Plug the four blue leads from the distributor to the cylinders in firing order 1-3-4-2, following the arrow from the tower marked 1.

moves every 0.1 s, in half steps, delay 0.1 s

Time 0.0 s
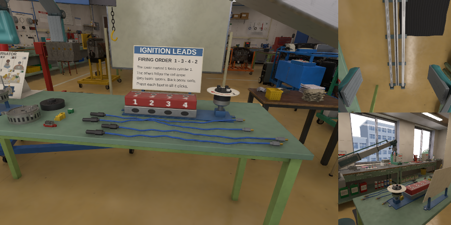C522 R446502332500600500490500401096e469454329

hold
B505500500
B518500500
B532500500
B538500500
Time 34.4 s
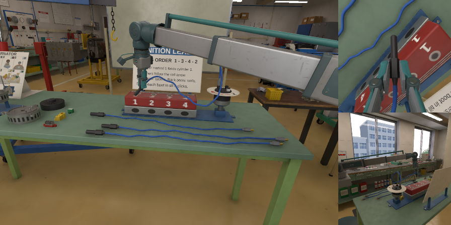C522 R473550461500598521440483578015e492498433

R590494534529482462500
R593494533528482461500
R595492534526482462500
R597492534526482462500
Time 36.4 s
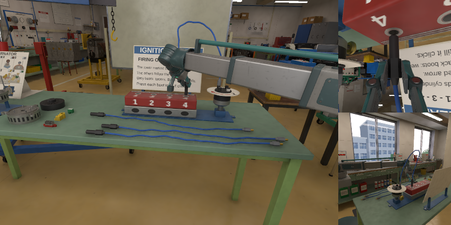C522 R524553480540564566414500552021e519518426

R499516502
R499518502
R500516500
R500512500
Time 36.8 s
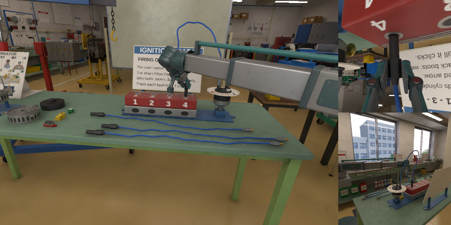C522 R523555480540564566414500552022e519520426

hold
R500504500
hold
hold
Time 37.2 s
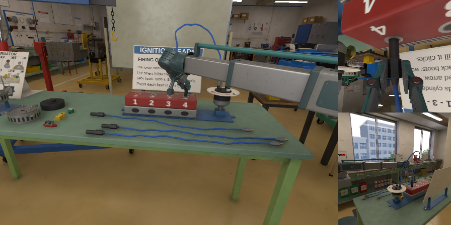C522 R523556480540564566414500552022e519521426

R500508500
R500516500
R500526500
R500534500
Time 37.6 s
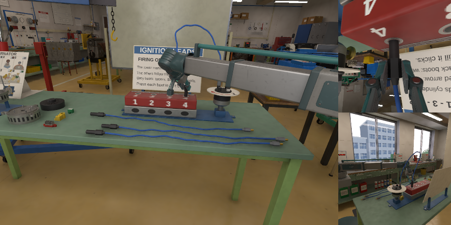C522 R524557480540564566414500552022e519522426

R500538500
R499544502
R499542502
R499544502
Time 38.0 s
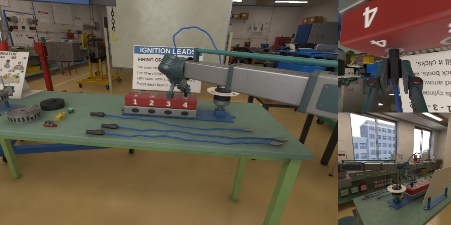C522 R524561480540563567414500552022e519526425

hold
hold
R499512502
R499504502
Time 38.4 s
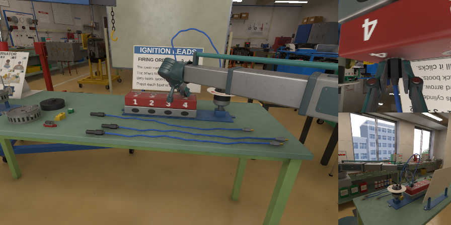C522 R524565480540562567414500552022e519529425

R499500502
R499496502
hold
hold
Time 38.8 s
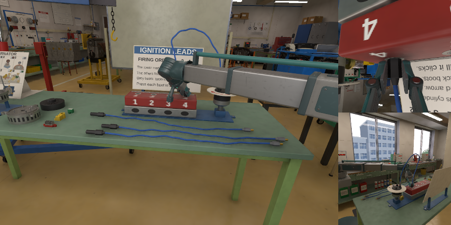C522 R524565480540563566415500552022e519528426

hold
hold
hold
hold
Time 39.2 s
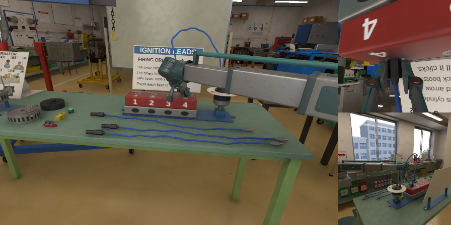C522 R524565480540564566415500552022e519528426

hold
hold
hold
hold
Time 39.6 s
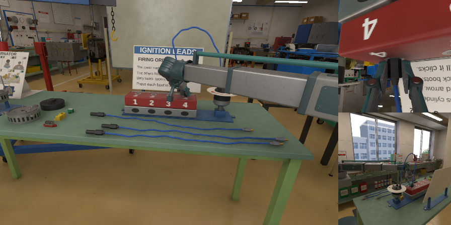C522 R524565480540564566415500552022e519528426

hold
hold
hold
hold
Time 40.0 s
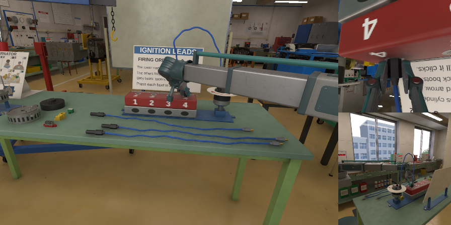C522 R524565480540564566415500552022e519528426

hold
hold
hold
hold
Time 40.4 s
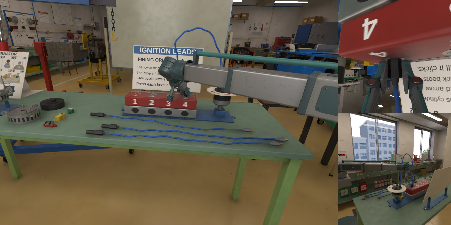C522 R524565480540564566415500552022e519528426

hold
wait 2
R500496500500498500510
R500496500500498500506
hold
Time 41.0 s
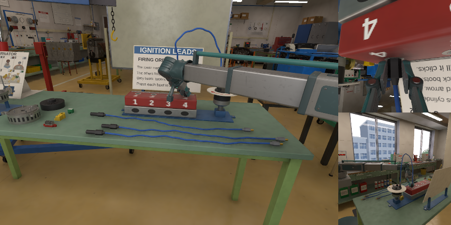C522 R524565480540564566414500552022e519528426

hold
hold
R496496495
R493488487
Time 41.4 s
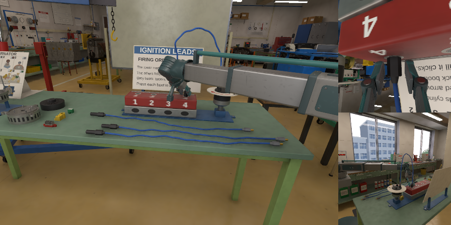C522 R523564480540564566414500551030e519528426

R486476472
R485466461498498499500
R494464445489490494500
R510466434480482490500
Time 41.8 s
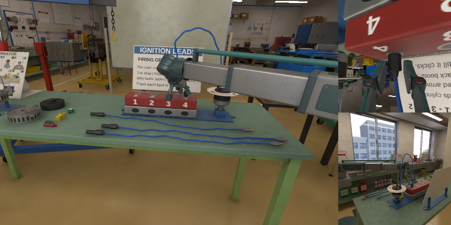C522 R522561477539564566414501551028e518525423

R529476432473474487500
R543486437469470484500
R550494445468470483500
R550500448468470483500
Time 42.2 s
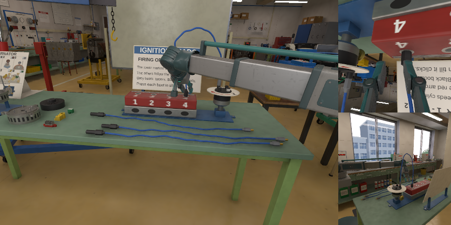C522 R525556466536570562409512539028e523518415

R549502452468470483500
R548502454467468485500
R547500455465468483500
R546500457465470483500
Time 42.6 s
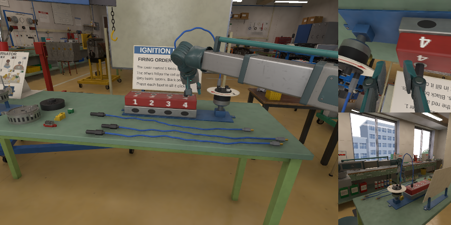C522 R533557458533577554406527519028e533515410

R544502458468470483500
R543502460468470483500
R543502460468470483500
R543502463468470483500
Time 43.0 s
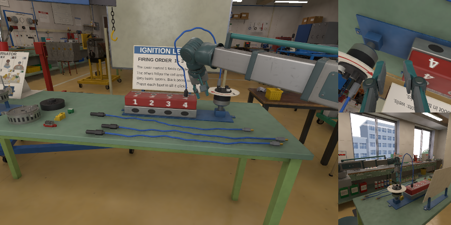C522 R540557451532584545407537496028e540512408

R545504464468470483500
R545506467465470483500
R545506467465470483500
R545508467465470483500
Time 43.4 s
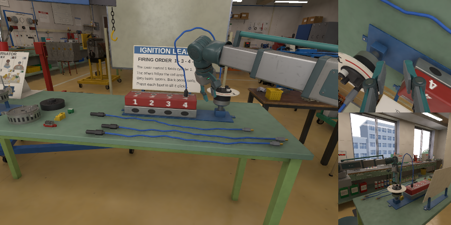C522 R548557445533588534414543473028e546510408

R547508468468470483500
R547508471468470483500
R549510472468468483500
R549512472468468483500
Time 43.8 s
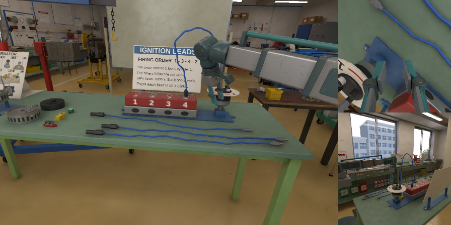C522 R555558440536590523425543451028e551510408

R551512473467470485500
R551514476467470485500
R553514480468470483500
R555516481468470483500
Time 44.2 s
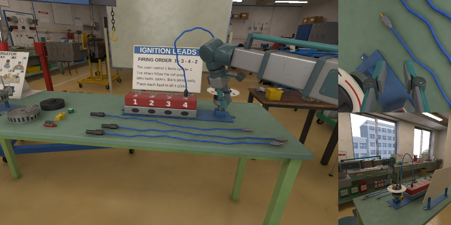C522 R564560435541590513439538431028e556512409

R556518482468470483500
R558520484466470482500
R559522485466470482500
R560524488468468483500
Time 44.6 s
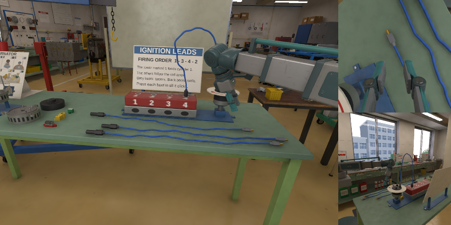C522 R573563432548587504456529415028e561516410

R563528490468470483500
R566532493468470483500
R568540499468470483500
R568546507468470483500
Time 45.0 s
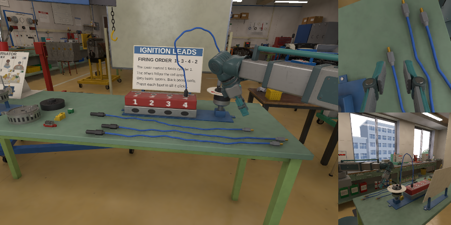C522 R583568430556582498474515405028e566522412

R555552520474476488500
R540552530483484492500
R523540530491492496500
hold
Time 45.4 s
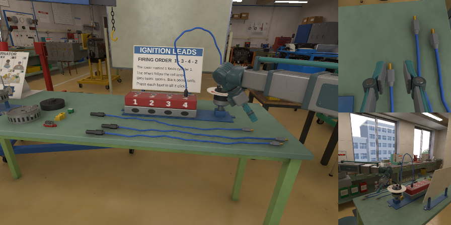C522 R593576433563577494489501401028e571531416

hold
hold
hold
R489508502
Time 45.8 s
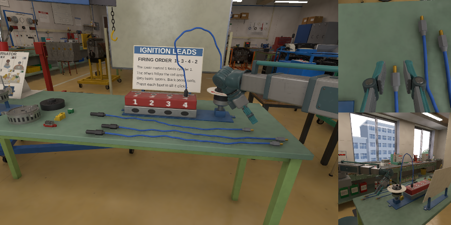C522 R594579435564576493490500401028e571534418

R479518501
R476534502500498500500
R482546501
R490548500
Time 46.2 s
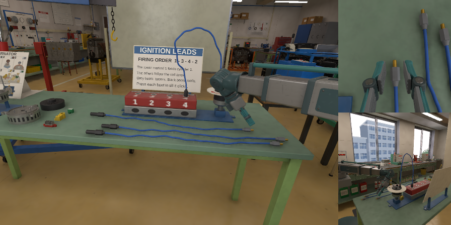C522 R591582435564576494490500400028e569536418

R494542501
R499532502
R500524500
R500514500
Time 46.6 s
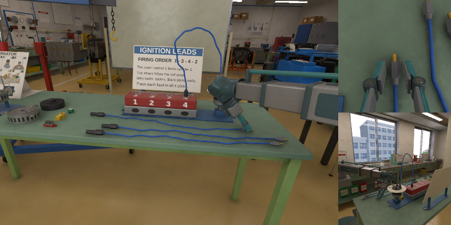C522 R590589435564576494491500400028e568542419

hold
hold
hold
R500500500500500500472
hold
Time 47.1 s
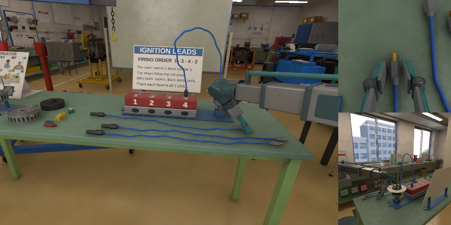C522 R590590435564577494491500400028e568544419

hold
hold
hold
hold
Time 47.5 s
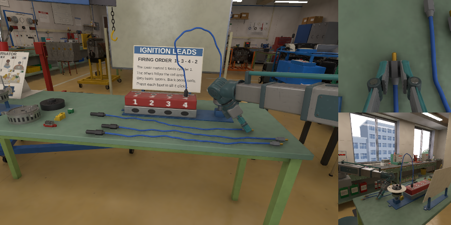C522 R590590435564576494491500400018e568544419

R500498500
R500490500
R500476500
R500456500502502504500
R500438500504502508500
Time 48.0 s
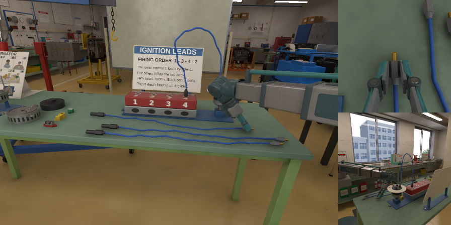C522 R590588435564577494491500400018e568542419

R500424500509506517500
R497418500515512527500
R497418500517514533500
R496422502518516539500
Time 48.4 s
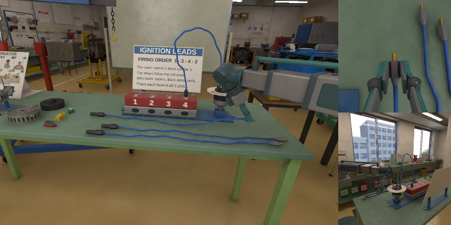C522 R590576436555583496486504401018e571530417

R495428504520516540500
R494434505520516540500
R492436507520516540500
R491438508520516540500
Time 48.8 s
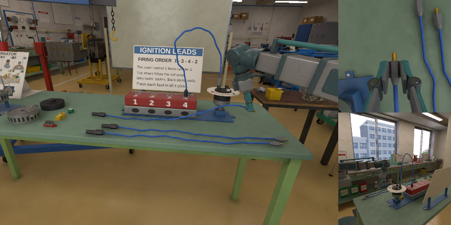C522 R589564436535594502476511404018e580515414

R492440511520516540500
R490442513520516540500
R487444517520516540500
R484446521520516540500
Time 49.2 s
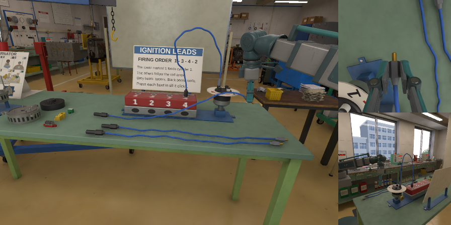C522 R587554438514598510464515408018e590504411

R482450524521516541500
R481452528521516541500
R477456533521516541500
R475460539520516540500
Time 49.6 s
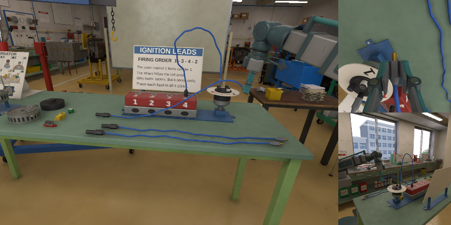C522 R584546442493597521452516413018e598497408

R472466544520516540500
R471474548520516540500
R467480553521516541500
R465486556521516541500
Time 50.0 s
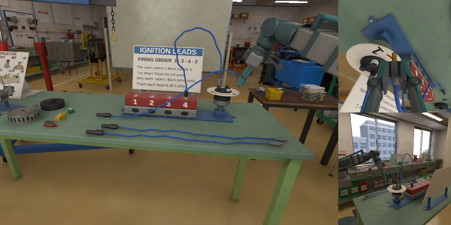C522 R580540449474591533442513420018e603496408

R464490561521516541500
R463494562521518541500
R460498565520516540500
R457506566520516540500
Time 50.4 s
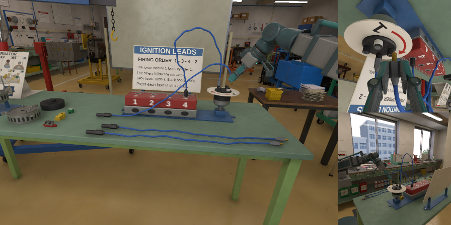C522 R574539459458578547432507427018e606500410

R462518559517514533500
R469530547513510525500
R481526528
R489518514
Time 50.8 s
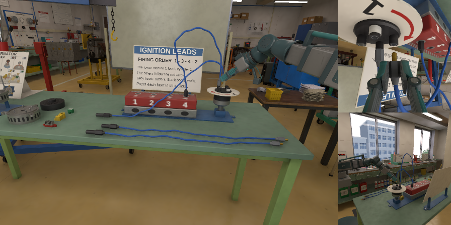C522 R568542469449565556426501433018e605508413

R496508505500502503500
hold
hold
hold
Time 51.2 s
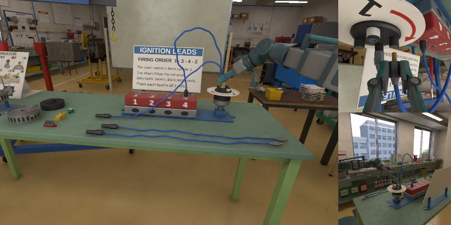C522 R567543470449564557425500433018e605511414

hold
hold
R500506500
R500512500
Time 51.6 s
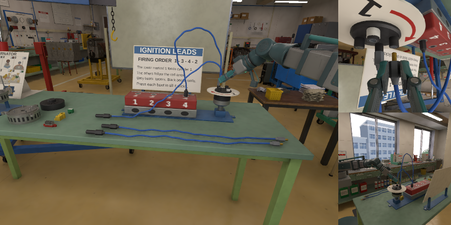C522 R567543470449564557425500433018e605511414

R500518500
R500520500
R501518498
R500514500
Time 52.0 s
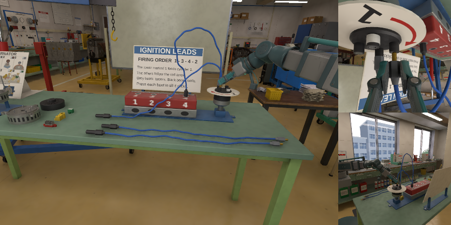C522 R567546470449564557425500433018e605513414

hold
R500508500
hold
hold
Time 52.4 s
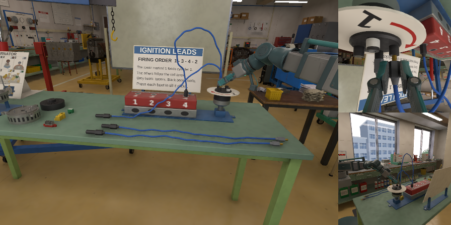C522 R567547470448563558425500433018e605514414

R500510500
R500518500
R500522500
R500522500
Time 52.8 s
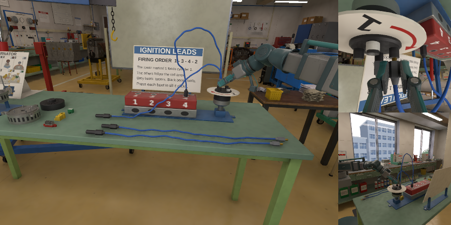C522 R567548470448563558425500433018e605515414

R500522500
hold
R500510500
R500504500
R500500500
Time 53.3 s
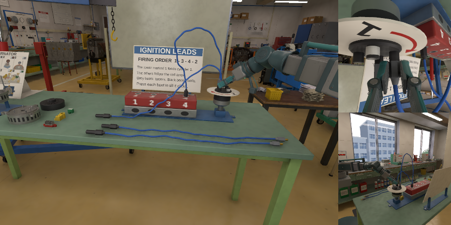C522 R567550470448563558425500433018e605516413

R500498500
hold
hold
R500498500
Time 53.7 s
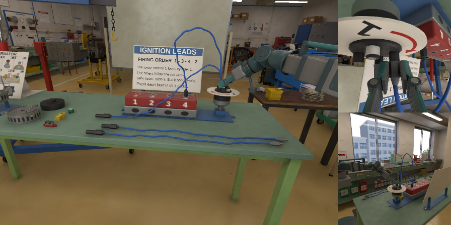C522 R567550470448564557425500433018e605516414

hold
R500498500500500500513
hold
hold
hold
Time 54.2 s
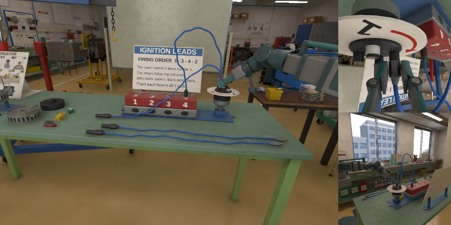C522 R567549470449564557425500433024e605516414

R500500500
hold
R502496497
R508490489
R516478479499502502500
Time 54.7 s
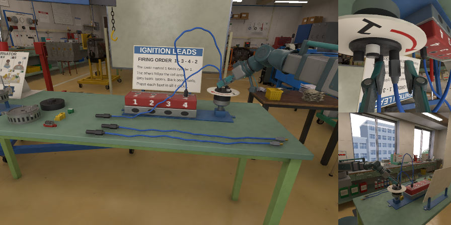C522 R567549469449564557425500433031e605515414

R521466466
R510460450492508504500
R487462432485514506500
R455468420477522510500
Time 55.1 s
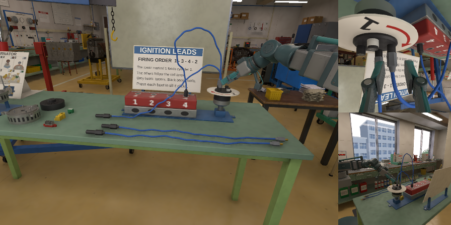C522 R569544463449564557424497435031e607512409

R430478417472528514500
R415488423468532516500
R408496432468532516500
R404498447468532516500
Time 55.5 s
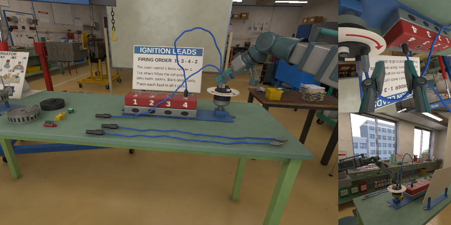C522 R558540450453570554416482450031e599506399

R402502460468532516500
R403506472465534516500
R405510483465534516500
R406512491465532516500
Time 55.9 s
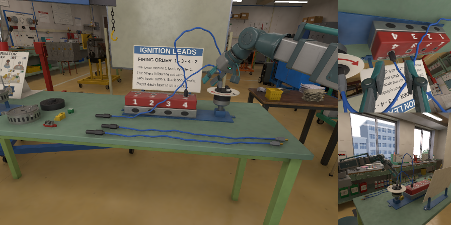C522 R545540444456574550411469468031e584503396

R408514498468532516500
R410514502467532517500
R412514506467534517500
R413516509467532517500
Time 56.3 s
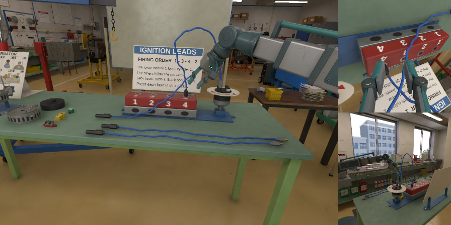C522 R528543444458580543411455495031e569502400

R413516515468532516500
R415516516466532515500
R417516517466532515500
R418518518468534516500
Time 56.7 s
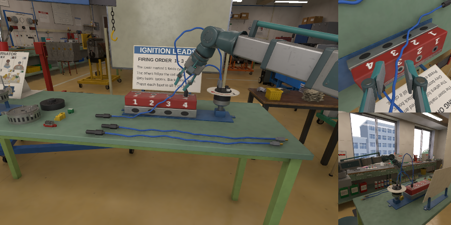C522 R513545446458584535417449521031e556502406

R420518519467532517500
R419518521467532517500
R419516521467532517500
R416518521468532516500
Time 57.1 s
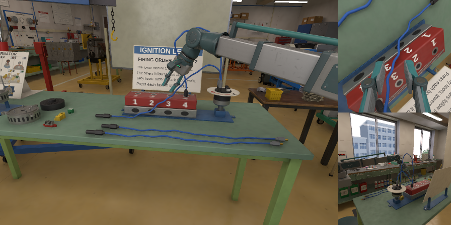C522 R502548449456585528426448542031e544503414

R416518521466534515500
R416518521466534515500
R416518521468532516500
R414518520468532516500
